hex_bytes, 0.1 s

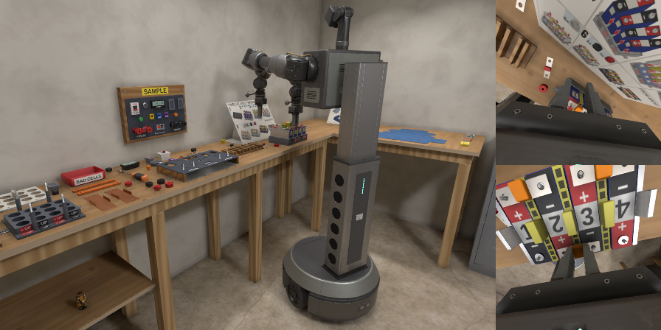R 318 344 2002, 0 100 0, 64 0 77, 19. L 81 289 2029, 0 100 0, 25 0 97, 27. Base. Camera 1321, 0 30 95, 100 0 0

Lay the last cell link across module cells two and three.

800800800800800800FFF800800800800800800C24800800800
